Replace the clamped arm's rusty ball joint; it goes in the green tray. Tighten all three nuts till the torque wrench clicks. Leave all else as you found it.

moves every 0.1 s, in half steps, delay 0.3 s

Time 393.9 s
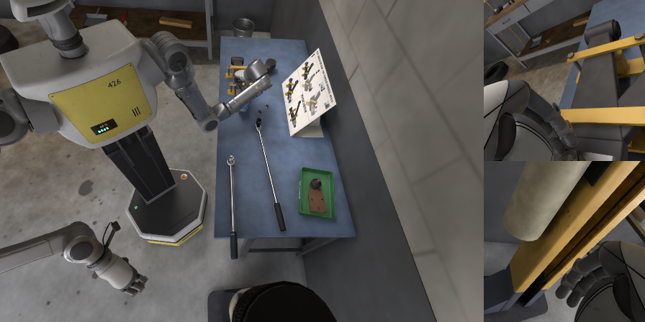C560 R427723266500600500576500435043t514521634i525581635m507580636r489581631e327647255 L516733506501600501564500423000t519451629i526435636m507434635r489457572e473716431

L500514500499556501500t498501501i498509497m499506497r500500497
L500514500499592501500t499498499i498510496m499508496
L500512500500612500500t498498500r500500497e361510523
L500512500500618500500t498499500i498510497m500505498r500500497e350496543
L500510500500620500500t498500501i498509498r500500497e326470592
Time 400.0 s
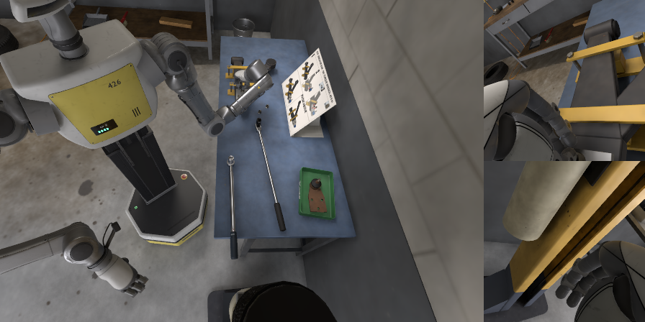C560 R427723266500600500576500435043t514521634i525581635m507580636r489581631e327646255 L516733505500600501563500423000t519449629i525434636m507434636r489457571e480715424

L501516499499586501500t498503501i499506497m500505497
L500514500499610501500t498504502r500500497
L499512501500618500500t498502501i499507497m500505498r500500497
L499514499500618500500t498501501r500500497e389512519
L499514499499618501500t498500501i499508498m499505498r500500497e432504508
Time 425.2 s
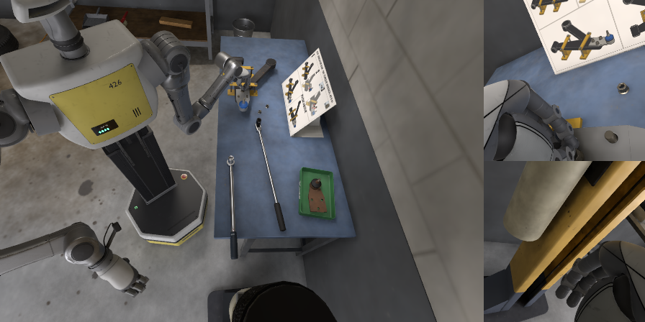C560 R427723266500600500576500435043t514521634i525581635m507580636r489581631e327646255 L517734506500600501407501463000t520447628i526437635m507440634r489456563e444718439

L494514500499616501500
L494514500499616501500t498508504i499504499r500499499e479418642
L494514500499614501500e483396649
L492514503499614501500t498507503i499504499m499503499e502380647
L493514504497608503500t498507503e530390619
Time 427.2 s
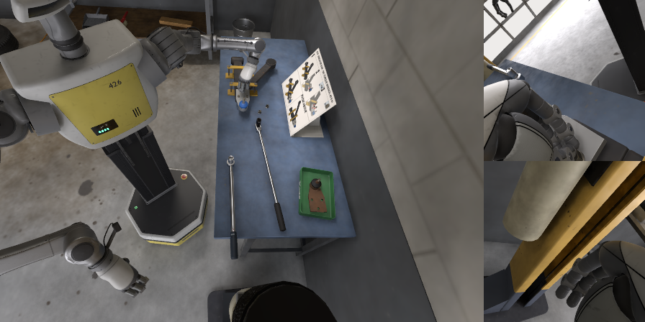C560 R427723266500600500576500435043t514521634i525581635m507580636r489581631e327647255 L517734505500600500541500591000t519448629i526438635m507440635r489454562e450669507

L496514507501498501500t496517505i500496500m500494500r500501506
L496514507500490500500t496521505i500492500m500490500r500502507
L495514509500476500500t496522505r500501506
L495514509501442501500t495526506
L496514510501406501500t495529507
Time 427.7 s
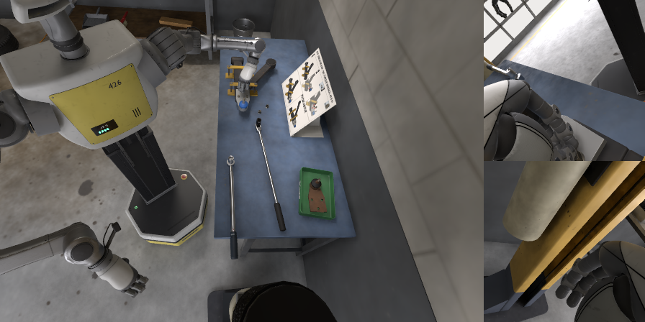C560 R427723266500600500576500435043t514521634i525581635m507580636r489581631e327646255 L517734505500600500541500591000t519449629i525436635m507437635r489456567e449669507

L495514511500386500500t494532507
L492514512500380500500t494535507
L490516513499380501500t493538507e398554437
L488516513499380501500t493540507e404562421
L486518512500380500500t493540506e414568405
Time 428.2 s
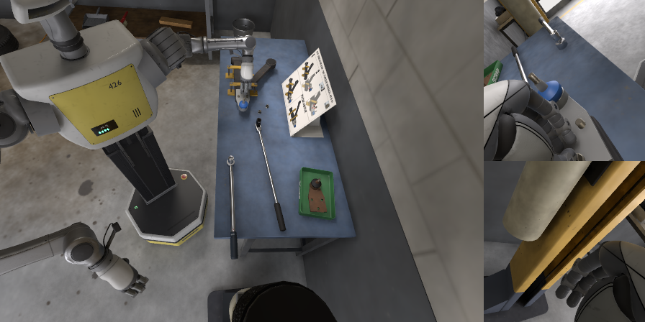C560 R427723266500600500576500435043t514521634i525581635m507580636r489581631e327646255 L518734504500600500475500597007t518453629i525430635m507430635r489457571e432676501

L483518512500378500500t493541505e432578389
L482518508499378501500t493543505e458590373
L482518505499380501500t492545505e490598359
L480518501500380503500t492547504e514590362
L480520498500378503500t492547504e518562396
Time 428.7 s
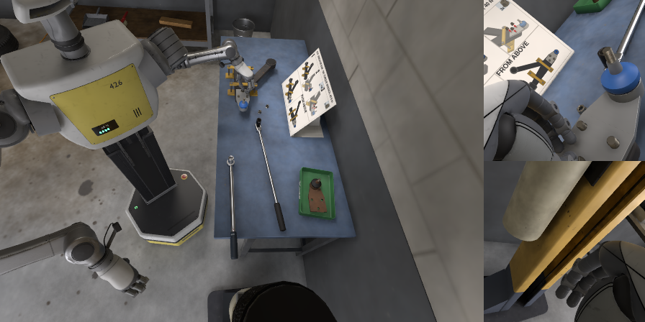C560 R427723266500600500576500435043t514521634i525581635m507580636r489581631e327647255 L519733505501600500404501527008t518455630i525430635m507430635r489457571e415694479

L481520496500380503500e532548420
L484518493499384501500t492548505
L486518492499384501500t492549505
L488518489497380503500
L490520488499380504500
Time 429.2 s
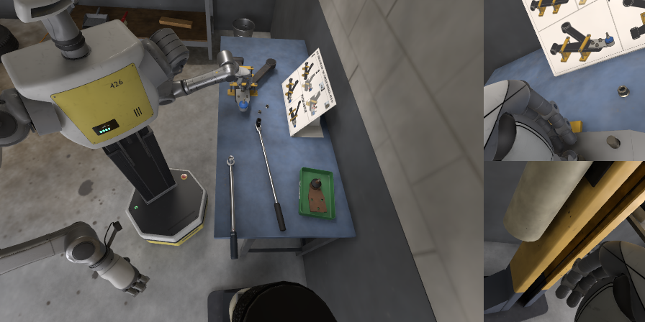C560 R428723267500600500576500435043t514521634i525581635m507580636r489581631e327646255 L518733507501600500428501431008t518454629i525430635m507430635r489457571e424710455

L493520487497380503500
L495520487499380501500
L500520486499382501500e665492427
L504522484499418504500e628488434
L508522483499462504500e564492458
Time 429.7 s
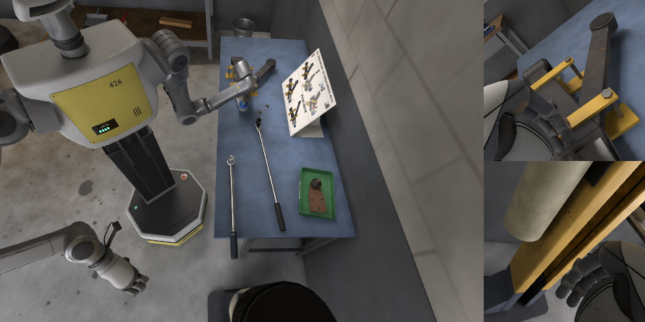C560 R427723267500600500576500435043t514521634i525581635m507580636r489581631e327646255 L516733508501600500523500403011t518457631i525430635m507430635r489457571e458718438

L508522486
hold
Lt494534504
L509522484499502501500t497514504i500503500m500503500
Lt498509503i500504500m500504500e505502477
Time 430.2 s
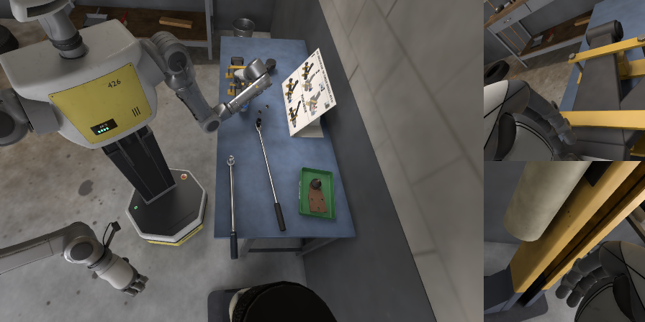C560 R427723266500600500576500435043t514521634i525581635m507580636r489581631e327646255 L515733507501600501565500424012t517458631i525430635m507430635r489457571e475716431

L508520488499504501500t498510504
Lt498511505i500504500m500504500
L503516500499510501500i500504500m500504500
L501516501499520501500t497516506i500502500m500501500
L501516501499550501500t497508503i499504498m500502498r500500499
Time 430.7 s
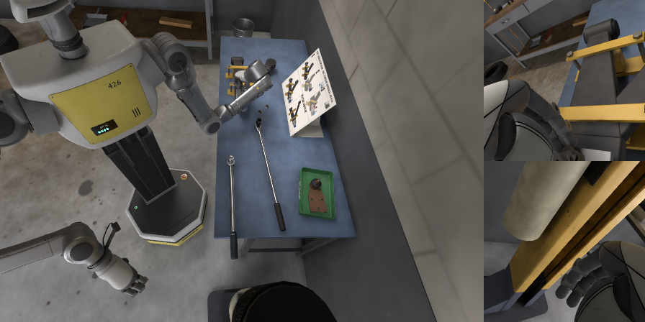C560 R427723266500600500576500435043t514521634i525581635m507580636r489581631e327647255 L516734505501600501563500423000t519448628i525433635m507434635r489457571e476716428

L500516500499584501500t499497499i498508497m500507496r500500497
L500516500499606501500t499492496i498511495m500510495
L500514500499612501500t499493497i498510496r500500497e364504528
L500512503500612500500t499493497i498511496m499508497r500500497e346488567
L500512503500612500500t499494498m499507497r500500497e320458621
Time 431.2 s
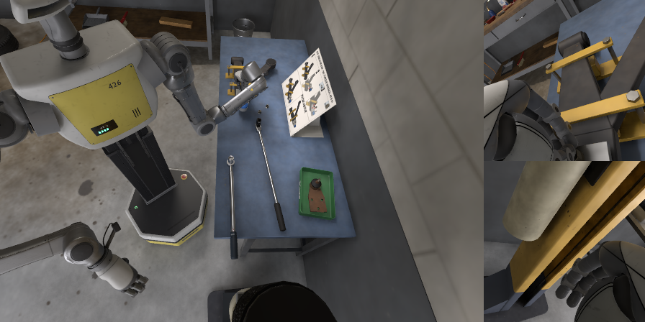C560 R427723266500600500576500435043t514521634i525581635m507580636r489581631e327646255 L516734505501600500525500403000t520446628i525436635m507439633r489456569e459719430

L501512501500612500500t499495498i499510497m499506498r500500497e307416670
L497514500499612501500t499496499i499508497r500499497e330384678
L496514499496610502500t499497500i499507498m500504499r500499497e377378654
L496514499496610502500t498499501i499507498m500503499r500499497e422378633
L499514499497612503500t498501501i499507498e457380622
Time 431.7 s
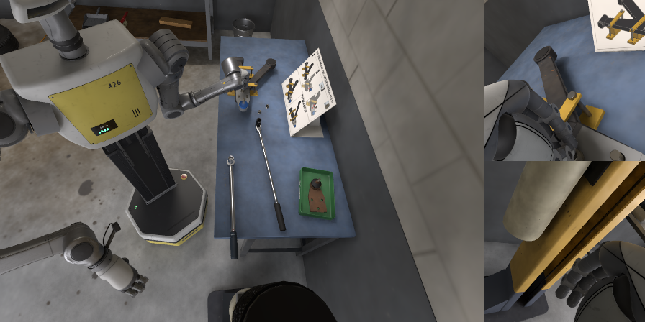C560 R427723266500600500576500435043t514521634i525581635m507580636r489581631e327646255 L517734506501600502433502426000t520447628i525437634m506441633r489456565e417705462

L497516500499612501500t498504502i499506498m500503499r500499498e490376622
L494516500499610501500t498505502m501502499e521408597
L494516500499608501500t498505502i499505498r500498499e551468554
L496516499499610501500t498505502e577514526
L496514499499612501500t498504502i499507498e591516526
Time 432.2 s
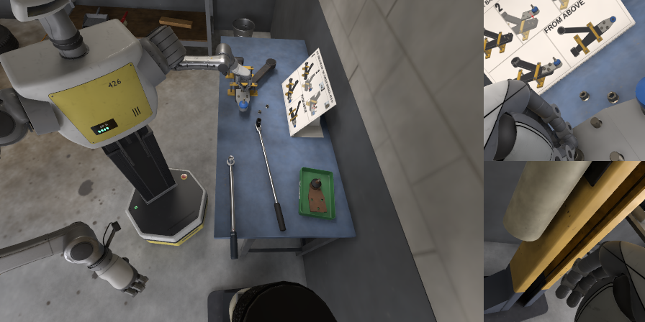C560 R427723266500600500576500435043t514521634i525581635m507580636r489581631e327646255 L517734506500600501401500515000t520446628i525436635m506440633r489455561e409675494

L496514499500614503500t498501501m499504498e599492538
L494514500500610503500t498500501i499508498m499505498e600474545
L493514502500576503500t498499500
L493514502500534503500t498499501
Lt498500501
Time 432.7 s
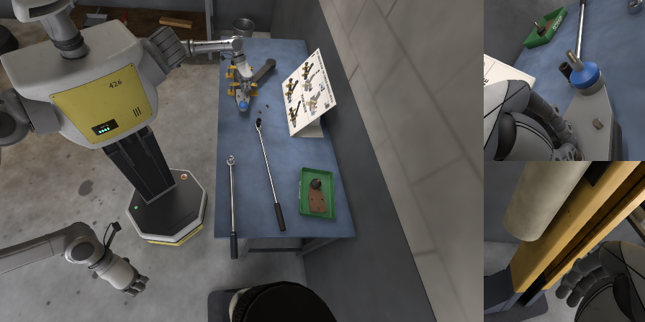C560 R427723266500600500576500435043t514521634i525581635m507580636r489581631e327646255 L517734506501600500457500590000t520447628i525437635m506440633r489453560e431673503

Lt498500501m500503499
L493514504500502503500t498501501i499506498
L493514504500520503500t498502502
L493514504501542501500t498503502i499505499m500502500
L493514504501564501500t498503502
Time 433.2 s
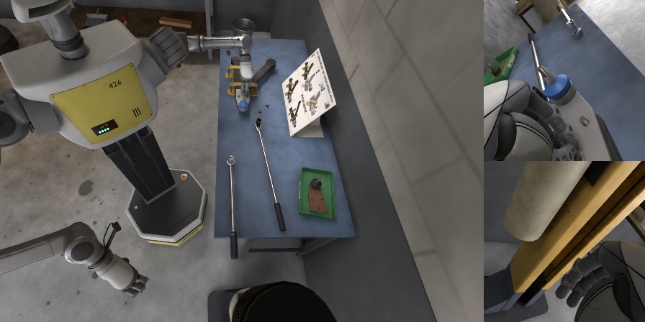C560 R427723266500600500576500435043t514521634i525581635m507580636r489581631e327646255 L517734505501600500480500598000t519447628i525438635m506441633r489453560e435671505

L493516504501576501500t498504502
L495514506500558503500t498506503i499504499m501501500
L495514506500528503500t498507503i499503499m501500500
Lt498508504i499502499
Lt498508504i500502499m500499500
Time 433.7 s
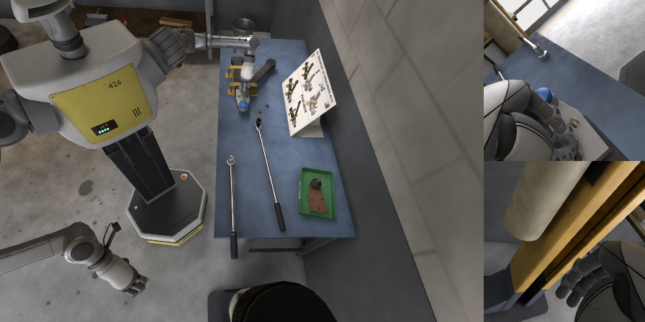C560 R427723266500600500576500435043t514521634i525581635m507580636r489581631e327646255 L517734505501600500526500597000t519447629i525438635m506441634r489453560e447667508

Lt498507503
L495516506501498501500t499503501i500501500
L495516506501496501500t500501500i499500500
L495514506501490501500i499499500
L495514506501480501500t500502501i500499500m500499500
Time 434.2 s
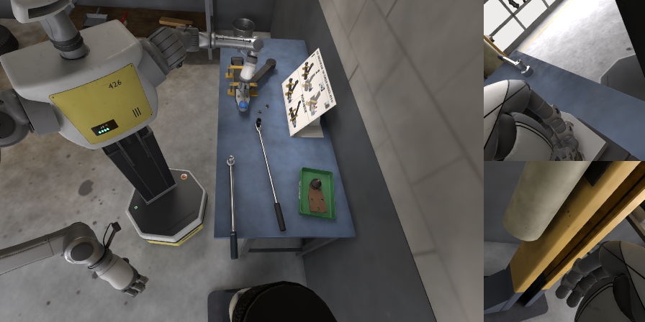C560 R427723266500600500576500435043t514521634i525581635m507580636r489581631e327646255 L517734505500600499532500595000t519447629i526438635m507439634r489453560e448666508

L493514504500448500500t499503501
L492514506500412500500t499505502i500498500m500498500
L490512505500390500500t497514504i500494500m500493500r500501502
L489512503500384500500t496522506i500493499m500491500r500502505
L490512502500382500500t494529508m500493501r500501506e395552437
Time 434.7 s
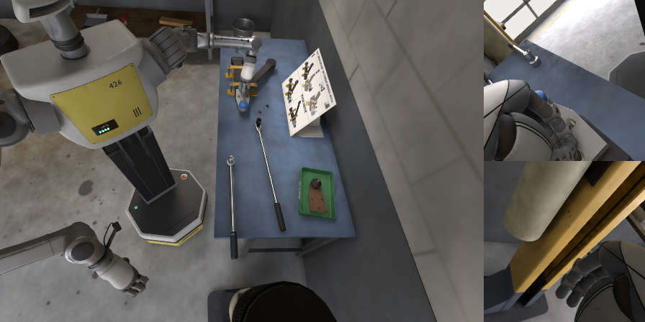C560 R427723266500600500576500435043t514521634i525581635m507580636r489581631e327646255 L518734506500600500507500600000t520446627i526435636m507437634r489453560e440669507

L489512503500382500500t494534509i500499500m500498501r500501506e401560424
L487512505500384500500t493537509r500501505e415568409
L487514505500384500500t493541507r500502504e436580393
L486516503499382501500t493542507r500501503e461594375
L484516502499382501500t492543506e492606360
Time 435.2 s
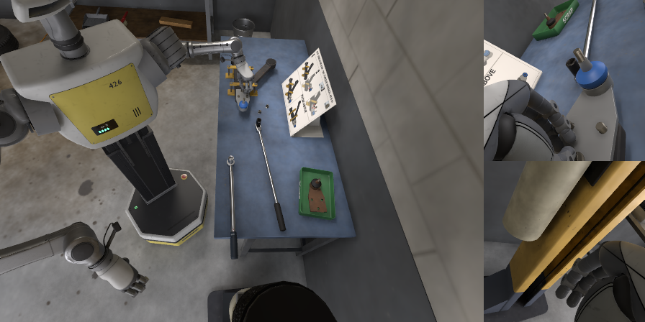C560 R427723266500600500576500435043t514521634i525581635m507580636r489581631e327647255 L518734505500600500419500559007t519451628i526428635m507429635r489455567e416682492

L482516499499382501500t492545506e517600362
L481518496500382503500t492546505e522570397
L483518495500382503500t492547505e531546433
L486518492500382503500e559550432
L488518492499382501500t492548505
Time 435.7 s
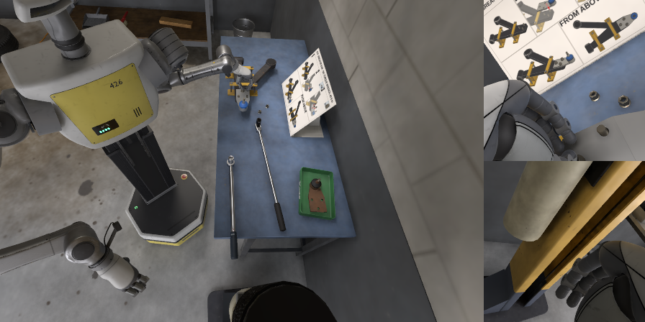C560 R428723266500600500576500435043t514521634i525581635m507580636r489581631e327646255 L518734506501600500407501462008t518454629i525429635m507430635r489456571e416703464

L490518490499384501500
L491518489499384501500t492548505e636548414
L494518486497382503500e645532425
L497518486497382503500e652516432
L501518487500386503500t492547504e667500419
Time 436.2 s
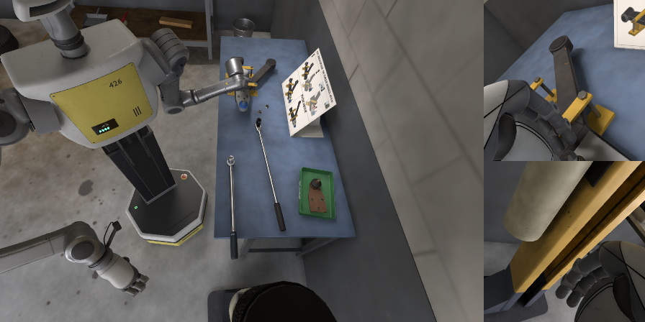C560 R427723267500600500576500435043t514521634i525581635m507580636r489581631e327646255 L517733507502600500483501401010t518455629i525429635m507430635r489456571e440716447

L504520484500420503500t492547504e628494428
L508520483499464504500e562494457
hold
hold
L508522486499500501500t494534504i500501500m500501500
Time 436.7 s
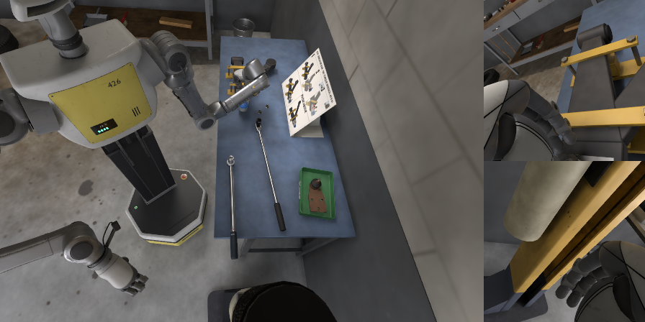C560 R427723266500600500576500435043t514521634i525581635m507580636r489581631e327646255 L515733507501600501564500423012t517458631i525429635m507430635r489456571e472716434

L508522486499502501500t497514504i500505500m500505500e505502477
Lt498510504
L508520488499504501500t498511504i500505500m500505500
L505518494499512501500t498511505i500505500m500504500
L501518499499524501500t497516505i500501500m500501500
